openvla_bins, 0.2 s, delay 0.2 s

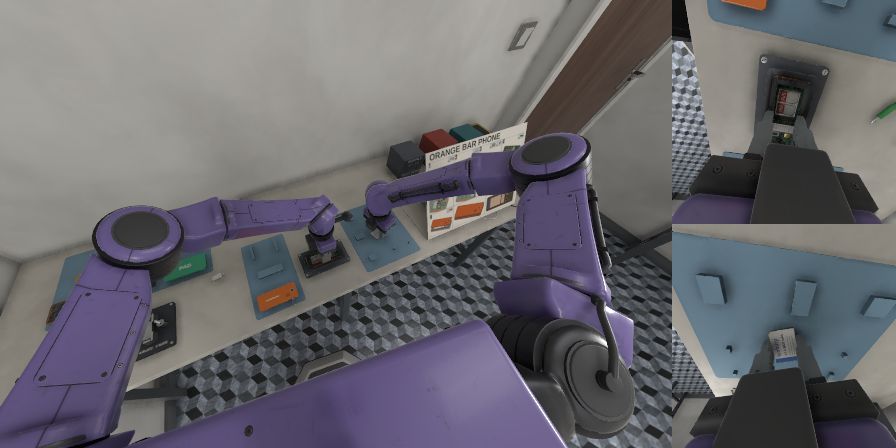R 151 24 794, 15 47 87, -66 -61 44, 33. L -40 94 722, 0 58 81, -41 -74 53, 31. Base. Head -17 54. Camera 1531, 0 -58 -81

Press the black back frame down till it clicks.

128 128 128 128 128 128 81 128 131 132 128 128 128 83 128 128 128 128 128
